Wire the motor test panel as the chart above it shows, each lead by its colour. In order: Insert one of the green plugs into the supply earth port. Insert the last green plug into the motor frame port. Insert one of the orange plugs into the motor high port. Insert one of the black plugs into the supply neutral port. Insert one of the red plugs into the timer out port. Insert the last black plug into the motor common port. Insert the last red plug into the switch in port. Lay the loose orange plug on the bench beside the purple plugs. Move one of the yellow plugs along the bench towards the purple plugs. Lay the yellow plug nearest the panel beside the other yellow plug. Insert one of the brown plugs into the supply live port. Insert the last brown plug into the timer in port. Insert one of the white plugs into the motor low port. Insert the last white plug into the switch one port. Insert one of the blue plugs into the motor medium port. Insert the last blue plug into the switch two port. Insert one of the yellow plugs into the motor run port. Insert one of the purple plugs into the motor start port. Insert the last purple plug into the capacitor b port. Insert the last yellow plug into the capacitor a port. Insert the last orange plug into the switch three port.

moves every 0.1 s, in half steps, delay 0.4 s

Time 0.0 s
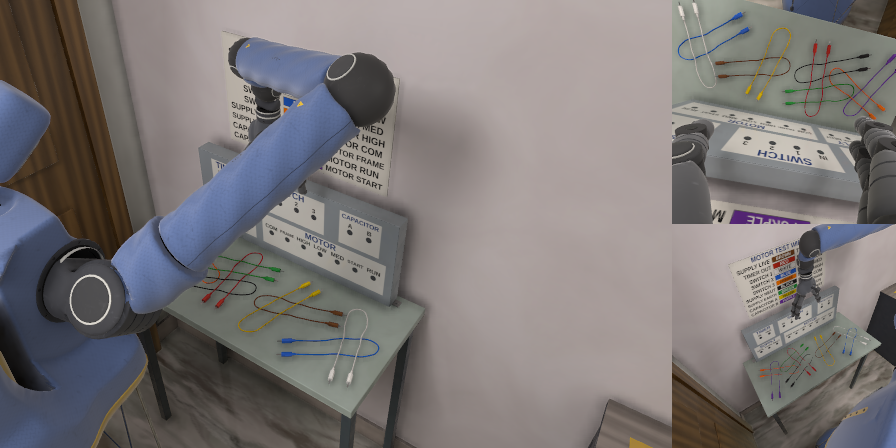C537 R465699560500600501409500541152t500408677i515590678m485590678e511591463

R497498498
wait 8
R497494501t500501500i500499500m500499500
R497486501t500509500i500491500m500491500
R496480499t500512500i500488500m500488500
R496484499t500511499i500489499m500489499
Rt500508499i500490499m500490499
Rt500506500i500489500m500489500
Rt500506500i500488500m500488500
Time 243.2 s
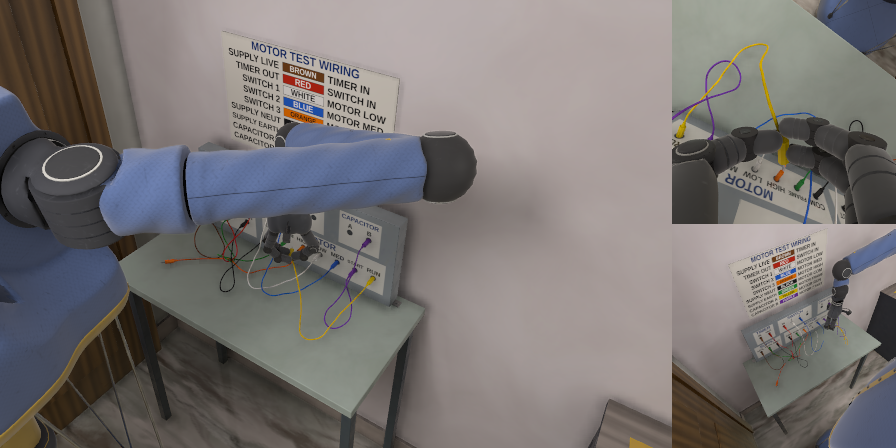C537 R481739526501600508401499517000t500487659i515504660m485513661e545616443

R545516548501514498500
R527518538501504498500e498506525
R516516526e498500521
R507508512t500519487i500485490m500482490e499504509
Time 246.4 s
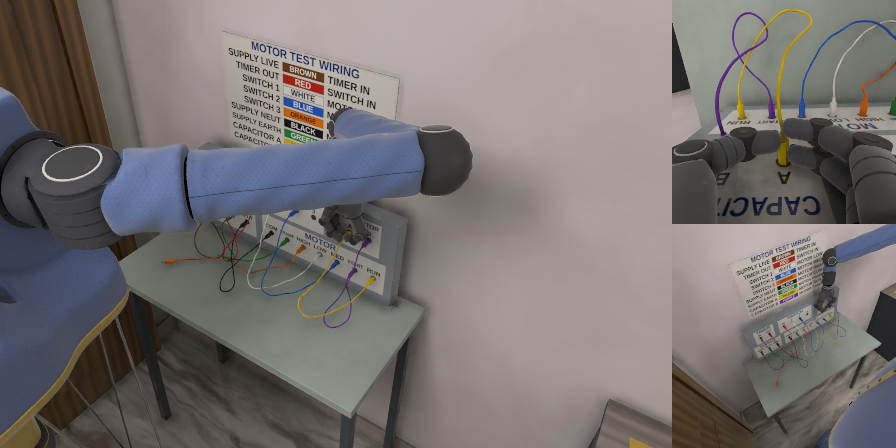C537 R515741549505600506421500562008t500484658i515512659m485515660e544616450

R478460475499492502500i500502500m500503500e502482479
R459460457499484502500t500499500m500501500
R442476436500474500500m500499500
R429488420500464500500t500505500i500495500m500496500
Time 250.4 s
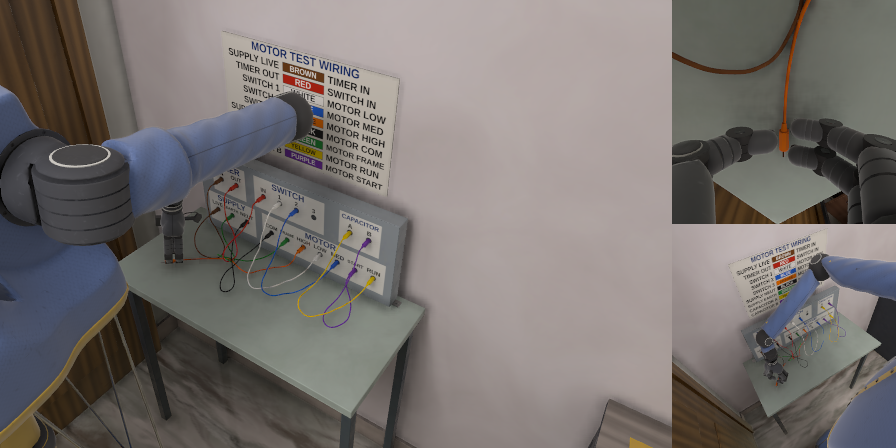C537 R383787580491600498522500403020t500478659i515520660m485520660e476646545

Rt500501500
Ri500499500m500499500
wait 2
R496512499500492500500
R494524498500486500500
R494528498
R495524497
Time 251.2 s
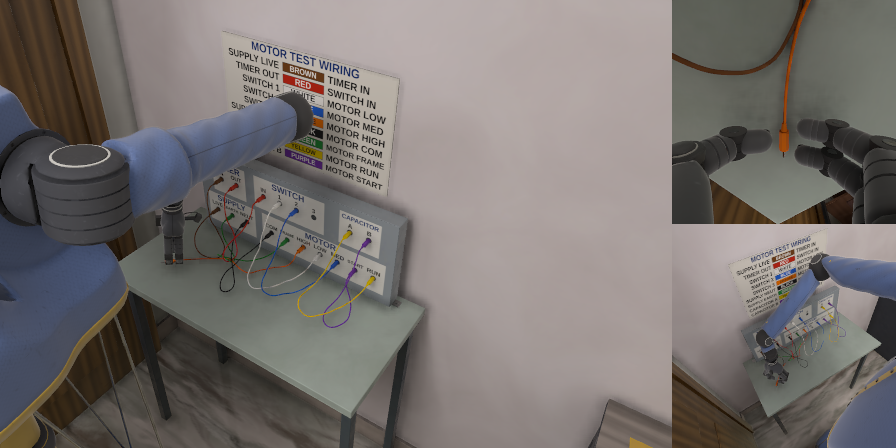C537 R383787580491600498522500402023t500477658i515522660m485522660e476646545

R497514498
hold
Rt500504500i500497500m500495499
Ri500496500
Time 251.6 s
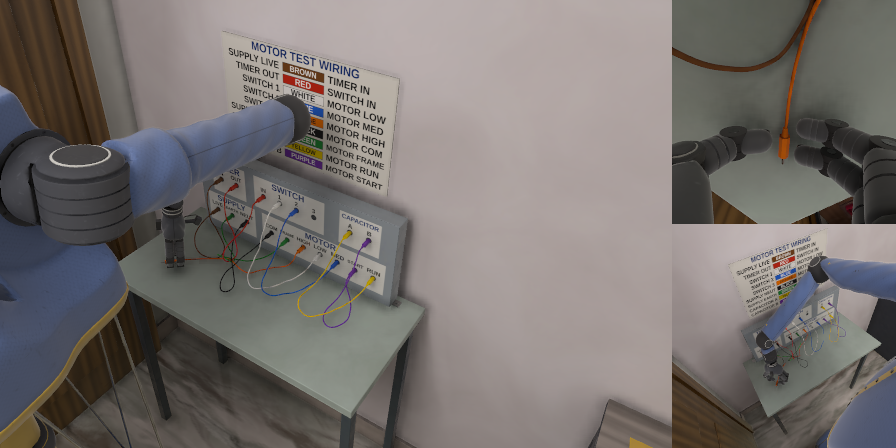C537 R383792580491600497528499404023t500477658i515521660m485522660e474649545

Rt500504500i500496501m500495500
R498500499502498501500t500504500i500496501m500495500
Ri500496501m500495500
Rt500503500i500496501m500495500
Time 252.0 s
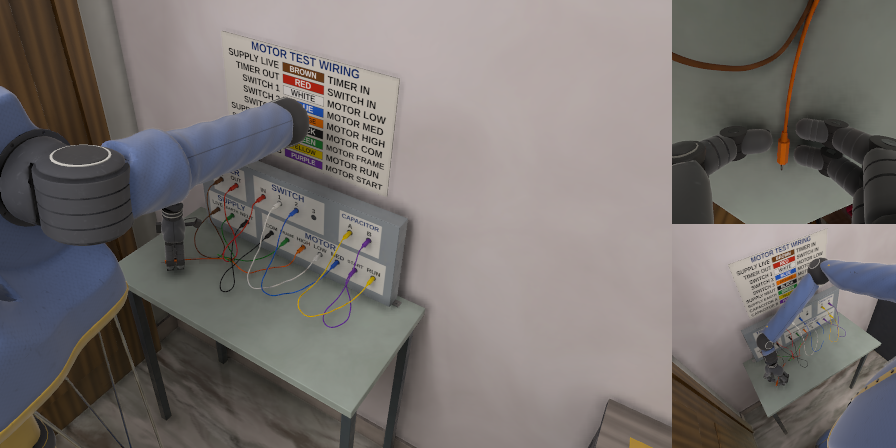C537 R383793580491600497528499404019t500479658i515520659m485520660e473650545

Rt500504500i500496501m500495500
Rt500499500i500496501m500501500
Ri500496501m500501500
Ri500496501
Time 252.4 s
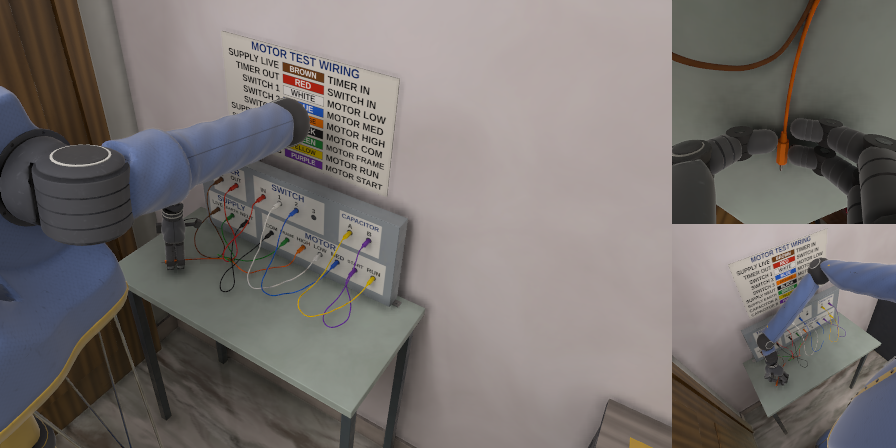C537 R383793580491600497529500404009t500483659i515514659m485514660e474650545

Ri500496501
Ri500496501
Ri500496501
Ri500496501
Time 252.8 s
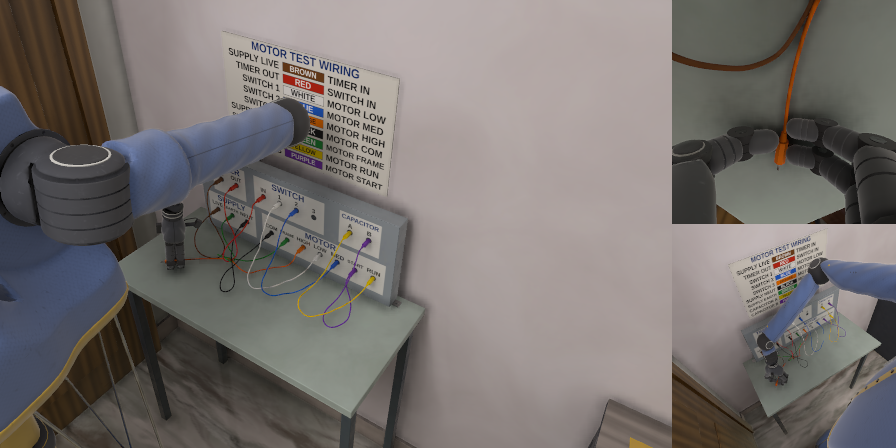C537 R383793580491600497529500404007t500482659i515510659m485513660e474650545

Rt500501500i500499501
Rt500507497i500497498m500495497
R497500501500500500500t500513494i500493496m500490495
Rt500516491i500490494m500487493
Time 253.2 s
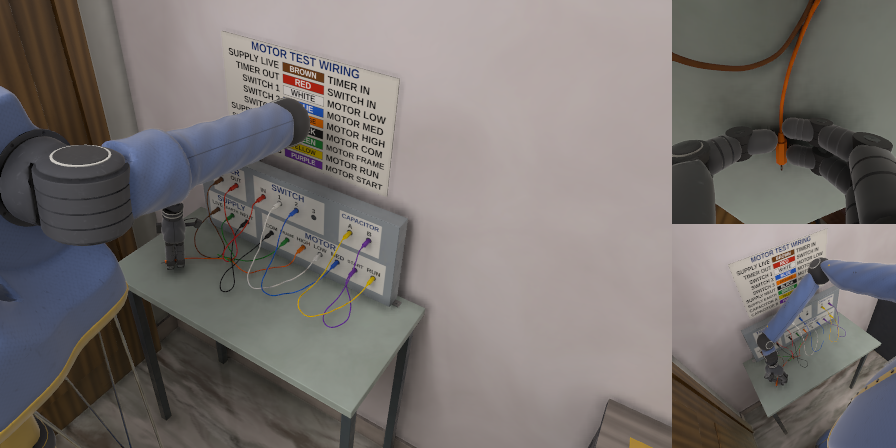C537 R383793580491600497529500404006t500482659i515506660m485513660e474650545

R497498501i500490494
R497490501i500490494
R497480501t500512493i500491495m500487494
R498468499t500510495i500493497m500490496
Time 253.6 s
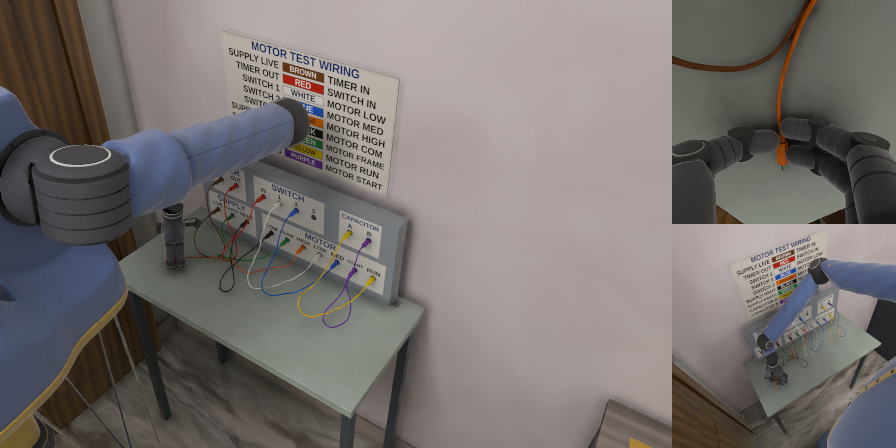C537 R383793580491600497529500404002t500485658i515505659m485513660e474650545

R498462499m500490495
R498464499m500489494
R498468499i500492496
R497480501
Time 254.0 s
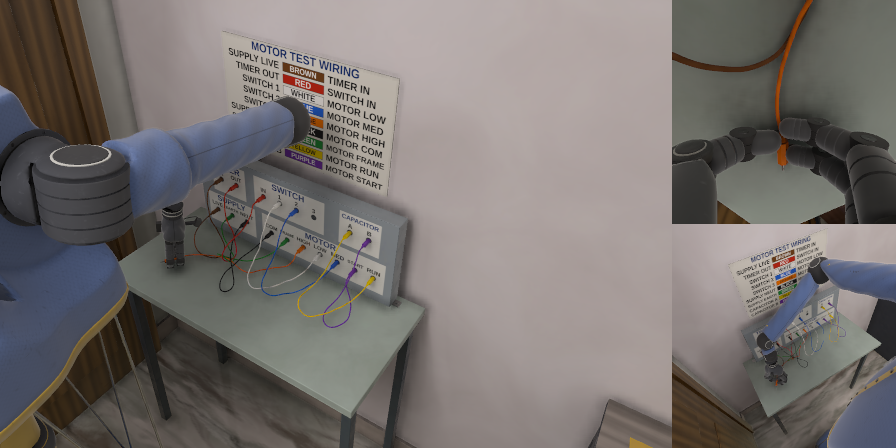C537 R383791580491600497529500404001t500485658i515505659m485513660e475647545

hold
R497500498
hold
hold
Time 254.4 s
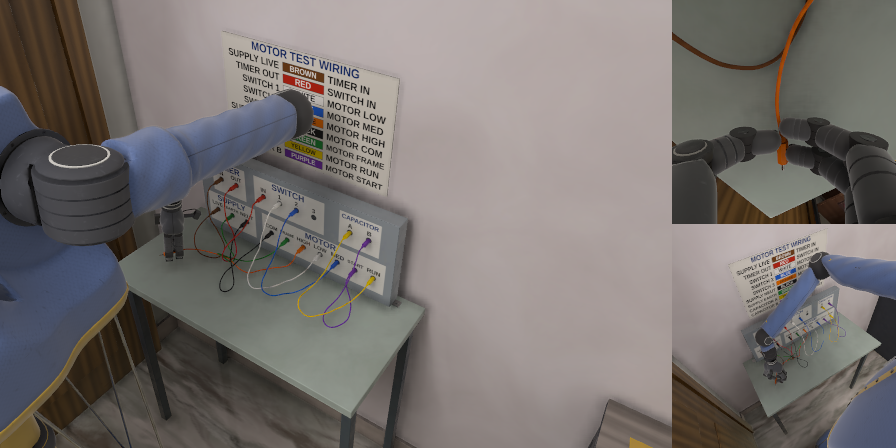C537 R383784581491600498529500404001t500485659i515504660m485513661e476643545

hold
R501480496500504500500t500514492i500490494m500487493
R506460492500508500500t500514491e516476494
R513436487500514500500i500489493m500486492e527458489
R517416482498518499500t500514491
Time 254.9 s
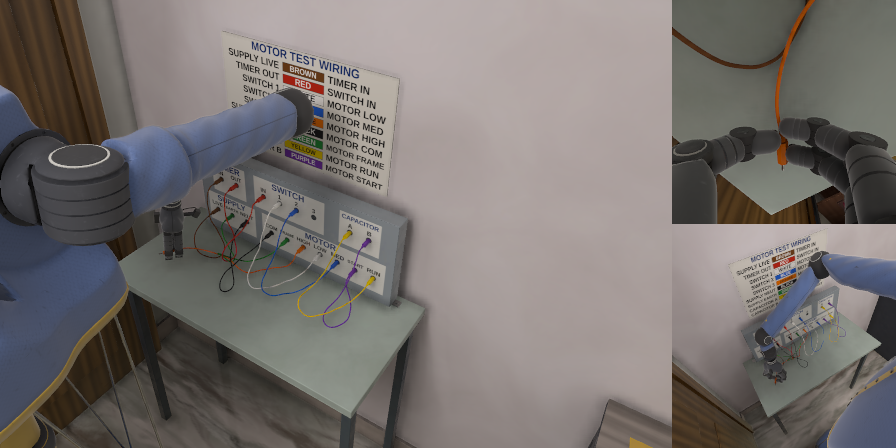C537 R383784580491600497529500404001t500485659i515504660m485513661e476644545

R521396480498522499500t500515491m500485492
R525386478498524499500t500517489i500487492m500483491
R529384476498528499500t500519488i500486491m500482490e547430469
R534388472498532499500t500520487i500485490m500481489
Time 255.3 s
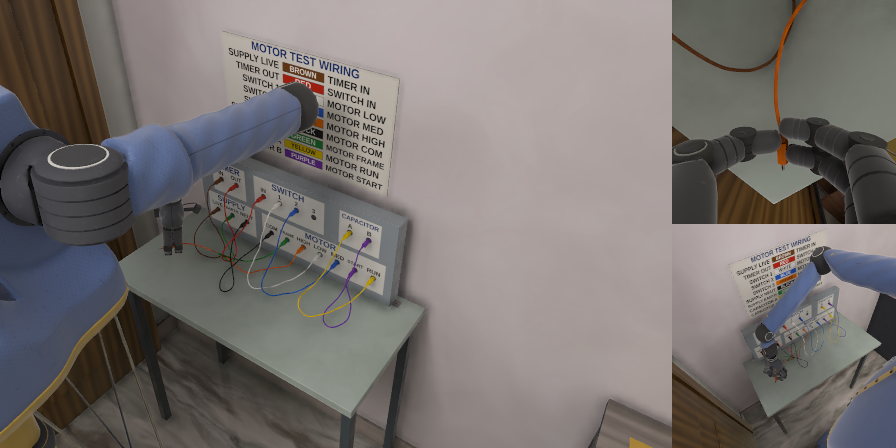C537 R385773578490600498521500402000t500486659i515504660m485513661e482635542

R549400463498544499500
R567416456498556499500t500520486i500485490
R582446452498564499500e577470422
R591470448498572499500e578484415
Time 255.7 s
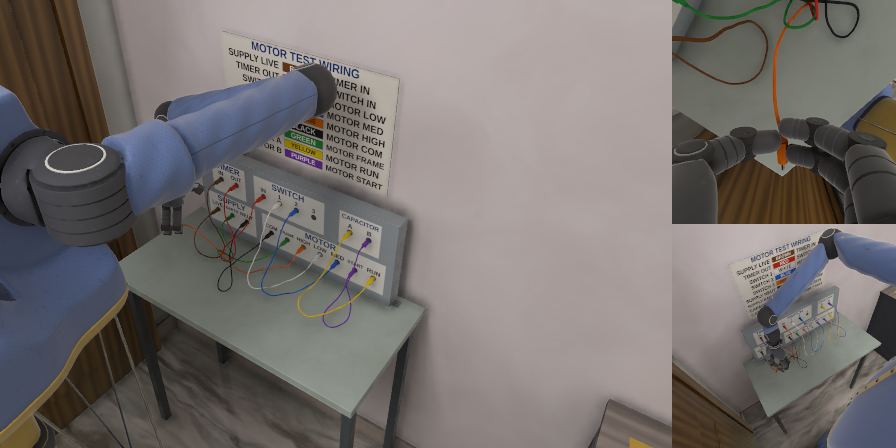C537 R391749574490600500501501400000t500486659i515504660m485513661e493620535

R594488448497574498500e578500410
R592496447497572498500e571504410
R592496447498572499500e569502402
R592496447498574499500e563504400
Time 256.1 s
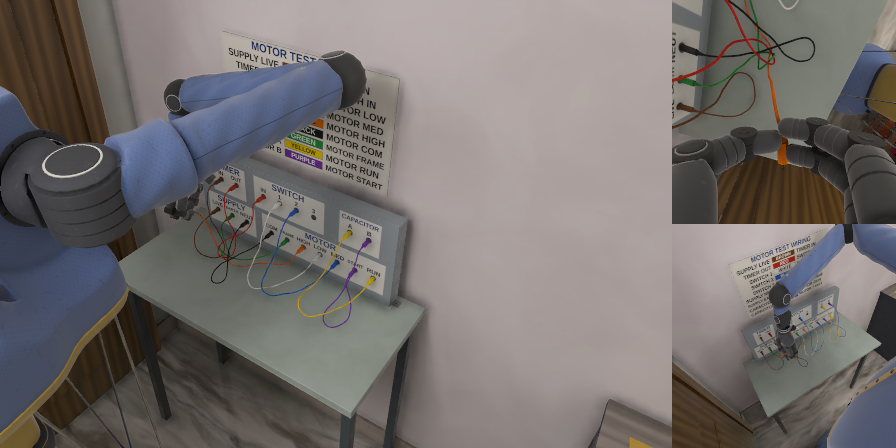C537 R408733564491599505457501410000t500486659i515503660m485513661e511612518

R592496447498572499500e557508399
R593494449498572499500e554502396
R595496453498572499500e546504398
R594498465497572498500e541504404
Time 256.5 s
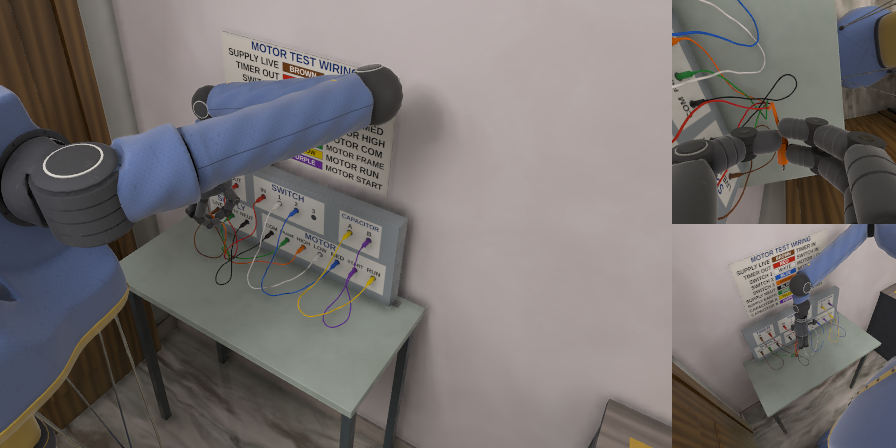C537 R430732553495600508415500447000t500486659i515503659m485513661e526613497

R597500486498572499500e529502418
R599500514498572499500
R591506540498564499500
R582508561499552497500
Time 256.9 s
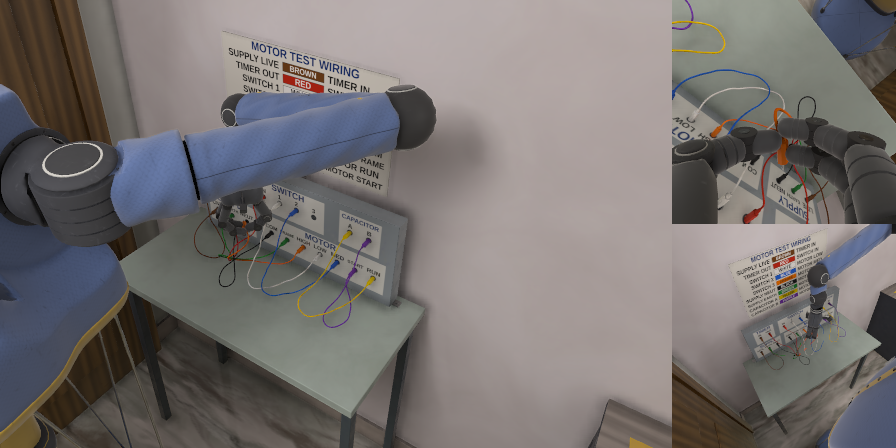C537 R452732542499600509400499501000t500486659i515503659m485513661e537614475

R563516560499536497500
R545520550501520498500e495510514
R529520539501508498500e497510512
R516516526e497508512
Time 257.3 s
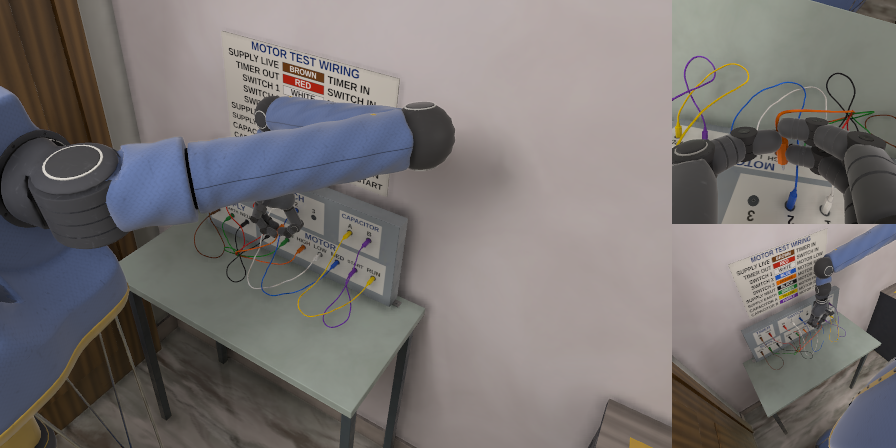C537 R474733548503600507413499550000t500486659i515503659m485513661e540615468

R505508513t500519487i500486491e499508504
Re501506498
Rt500517489i500488492m500483491
Rt500515491i500490494m500485492
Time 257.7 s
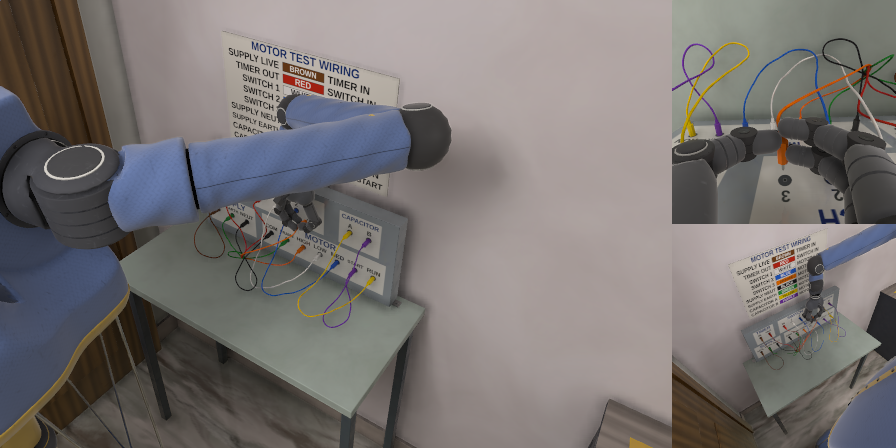C537 R484738558504600506422500562000t500486659i515503659m485513661e539617471

hold
Re502496501
R499496504501500498500
R502494511502500497500
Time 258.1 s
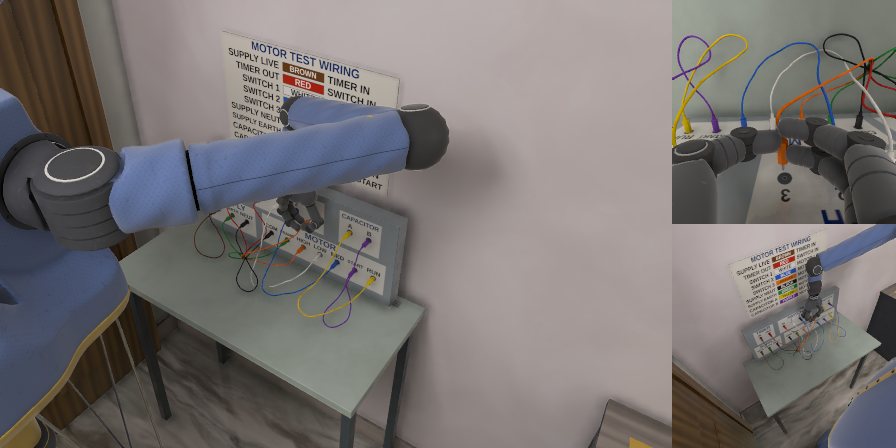C537 R484739559505600506421500562000t500486659i515503660m485513661e539617472

R503498509
R503498509
R503502509
R503504509
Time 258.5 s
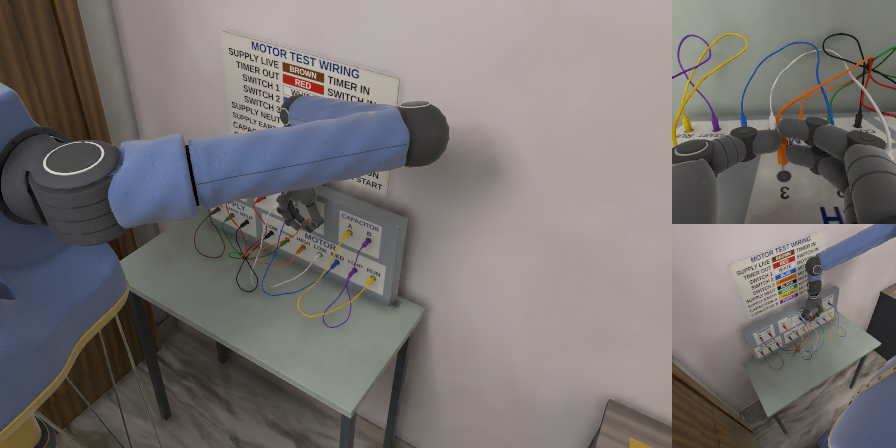C537 R485739560505600507421500562000t500486659i515503660m485513661e538616473

R503502509
R503498509
R505494511
R507494515t500517489i500487492m500483491
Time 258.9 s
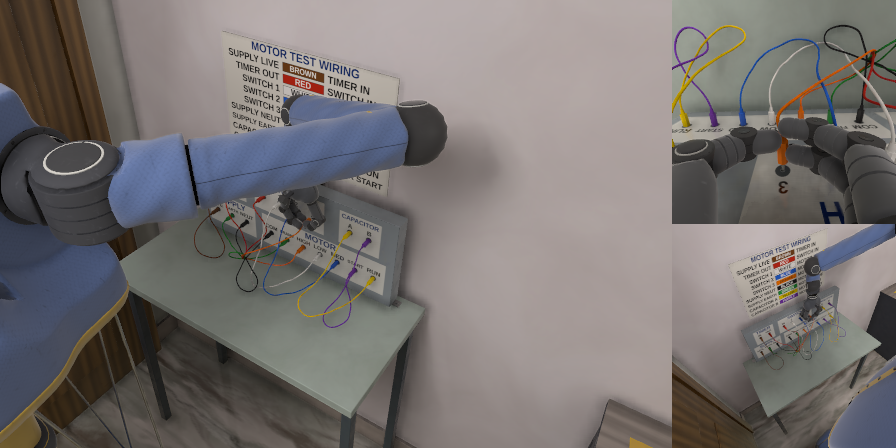C537 R486740563506600507421500562000t500486659i515503660m485513661e538616474

R508496517t500519487i500486490m500482489
R508496517t500521486i500485490m500480488
R509496516503500499500
hold
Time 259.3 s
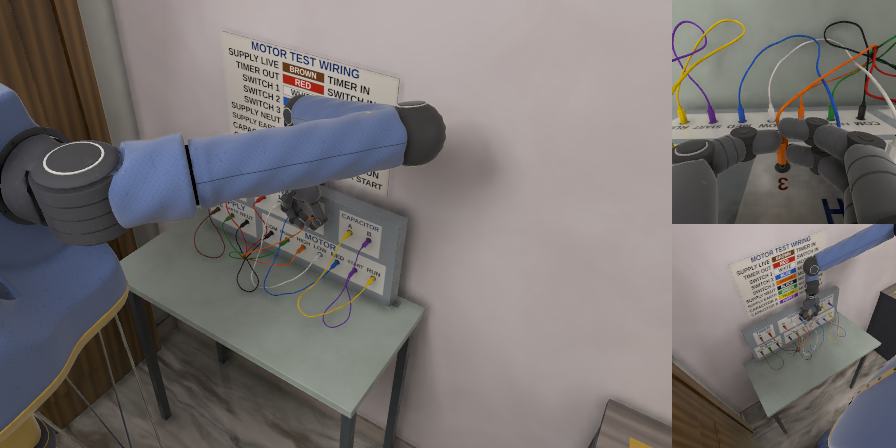C537 R488740565506600507421500562000t500486659i515503660m485513662e537617475

R503494509
hold
hold
hold
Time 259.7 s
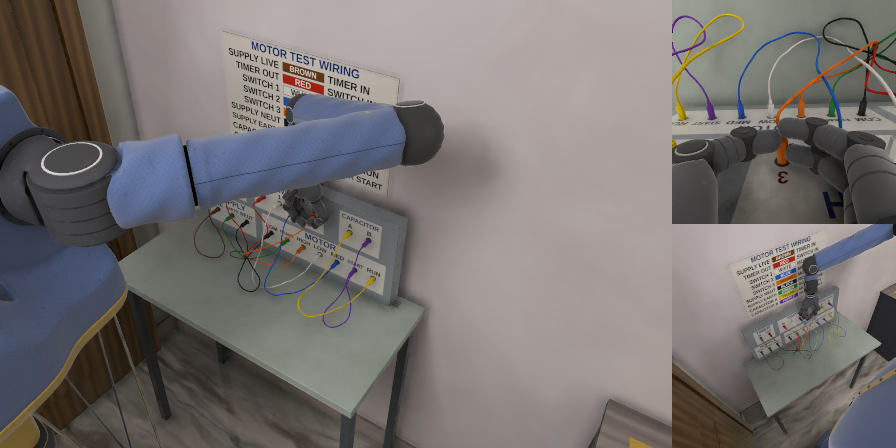C537 R489740566506600507421500562000t500486659i515503660m485513662e537617475

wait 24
R501494506t500520486i500486490m500481488
R501496503t500512492i500496495m500489493
R499496502t500500498i500509499m500501497
R497496501t500494500i500514500m500506498
Rt500493500i500515500m500507498
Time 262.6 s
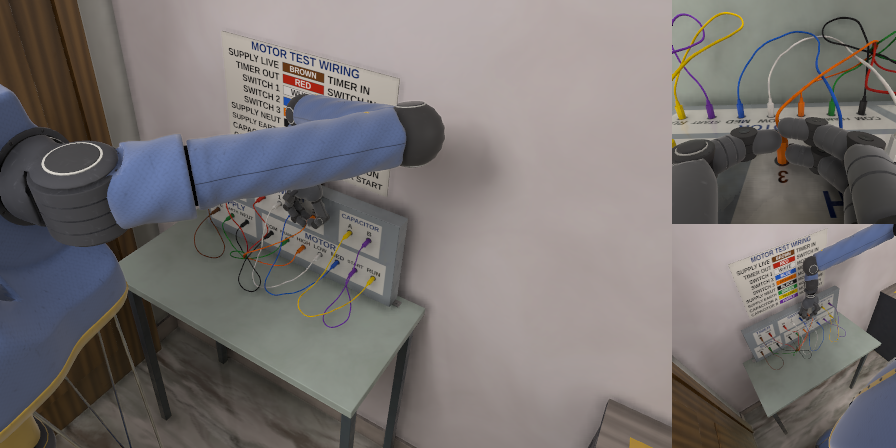C537 R488740566506600508421500562000t500486659i515503660m485513662e537617475

R497494498t500496500i500507501m500503500
R495480494t500495500i500506501m500506501
R490462490t500497500m500506501e500480493
R480448476i500503500m500504500e505472486
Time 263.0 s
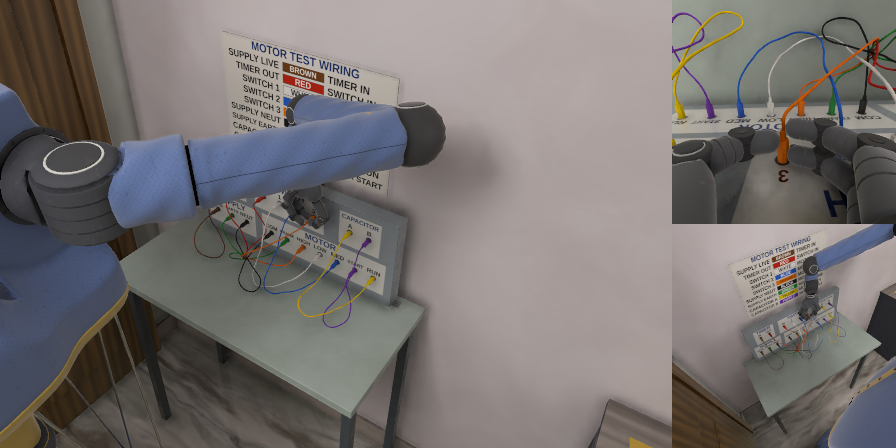C537 R489740566506599508421500562013t500481659i515516660m485517659e538617475

R468438461m500501500e504454481
R455440450m500499500e499444487
R444452440497500501500e501464484
R431454438496498502500e501476488
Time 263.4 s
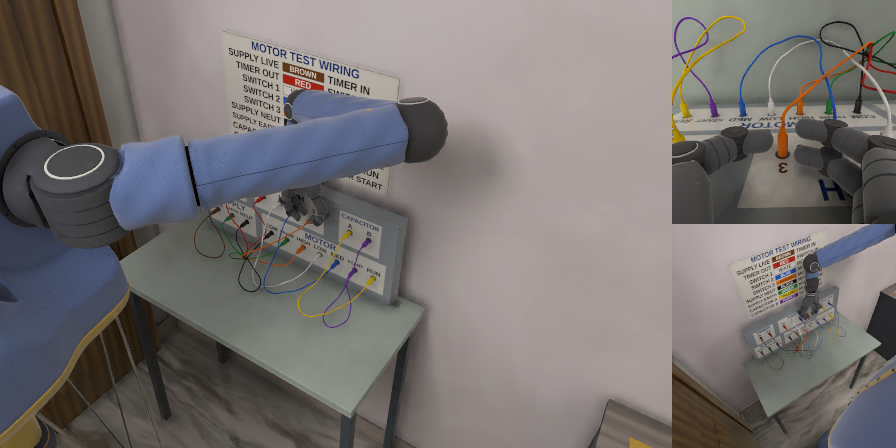C537 R487734564506599508421500562023t500477659i515521660m485523660e538613473

R416462435493496503500e496480502
R404468439493494503500e492484519
R394476442492492504500e486490534
R394482449491492506500e477468547
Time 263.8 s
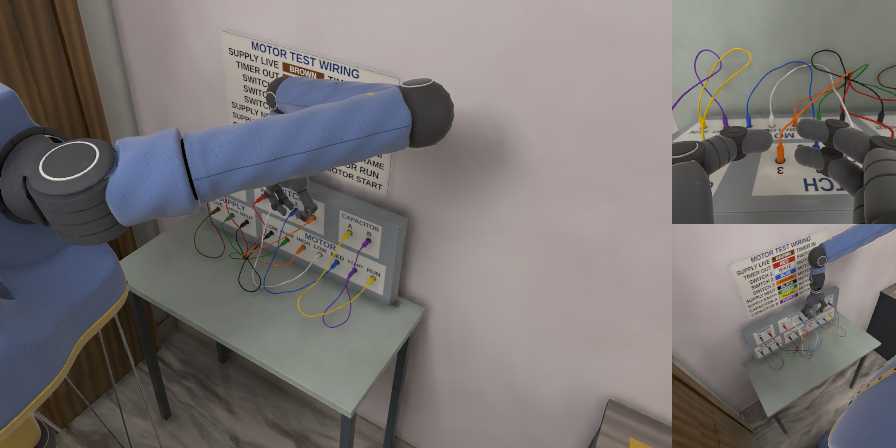C537 R475722551506600508421500561023t500477659i515522660m485522660e538603470

R402486455491494506500e473456550
R421488463494494505500e476472539
R443492473495496504500
R467494485
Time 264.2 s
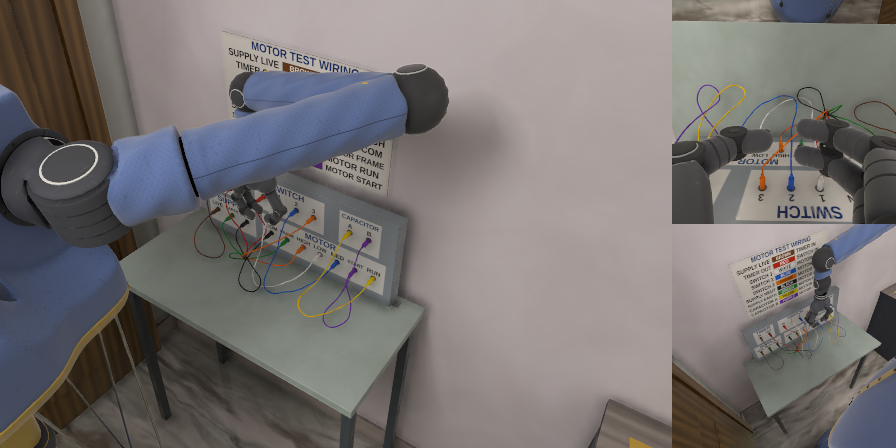C537 R454717538503600504418500557023t500477659i515522660m485522660e534597478

R486496493
hold
hold
hold
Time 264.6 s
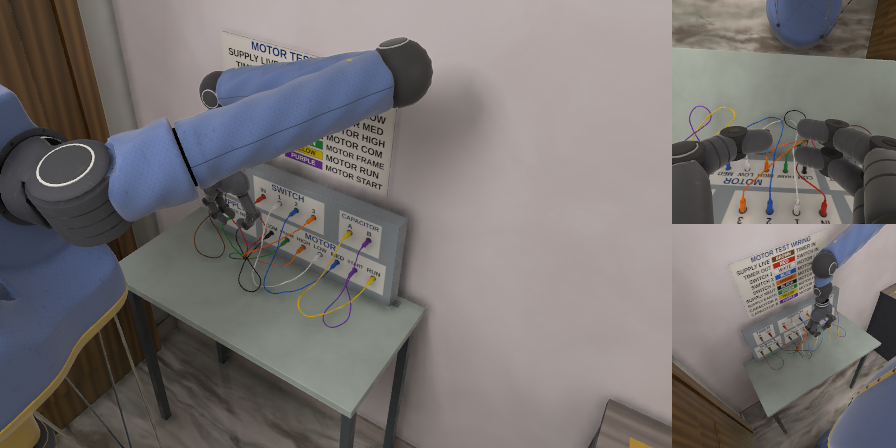C537 R441715532501600501416500555023t500477659i515522660m485522660e530592486

hold
R496498499
R496498499
R496498499
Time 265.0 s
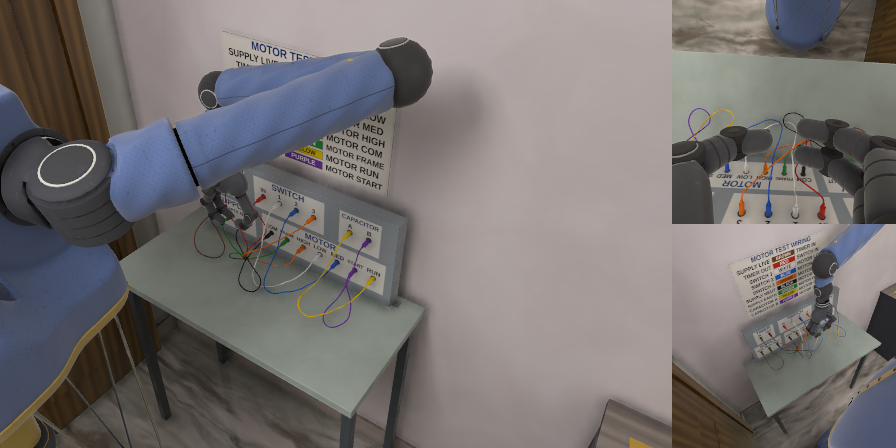C537 R441715532500600500416500555023t500477659i515522660m485522660e530593486

hold
hold
hold
hold
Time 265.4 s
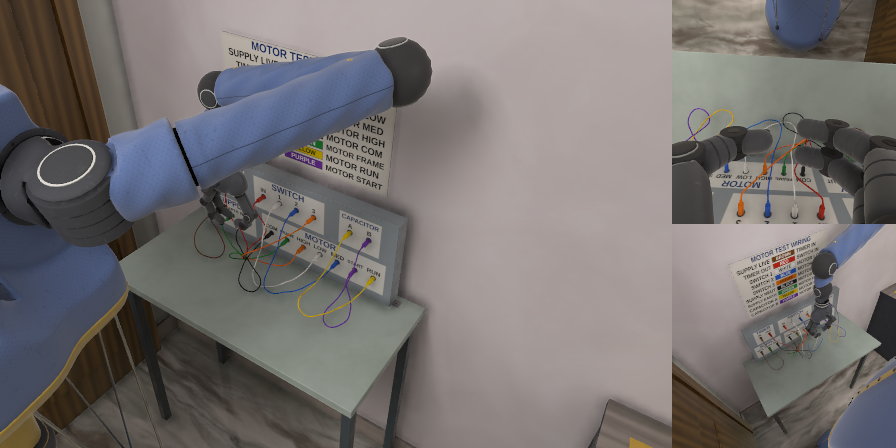C537 R441716532500600500416500555023t500477659i515522660m485522660e529593486

hold
hold
hold
hold
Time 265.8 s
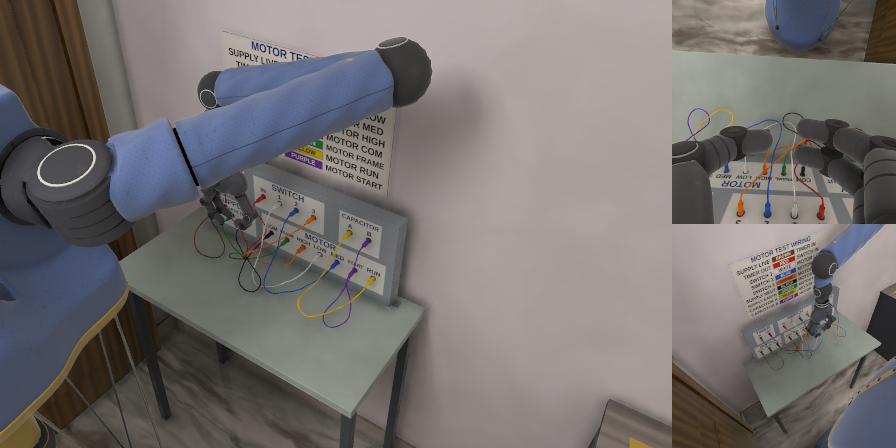C537 R441716532500600500416500555023t500477659i515522660m485522660e529593486

hold
hold
hold
hold
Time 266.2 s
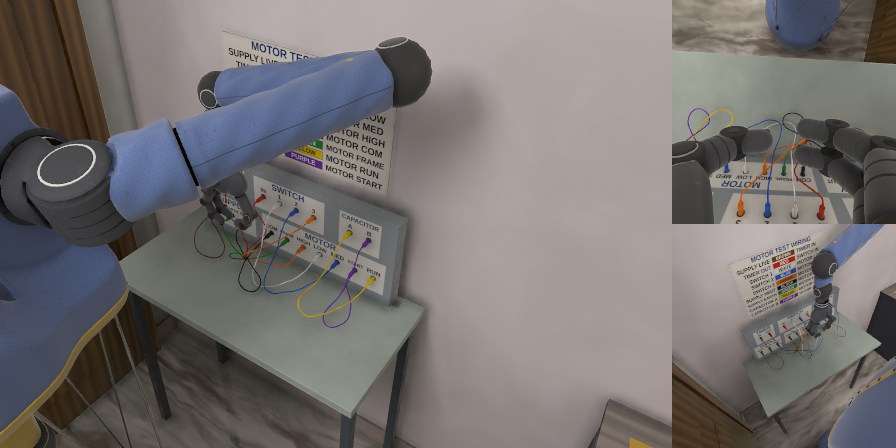C537 R441716532500600500416500555023t500477659i515522660m485522660e529593486

done
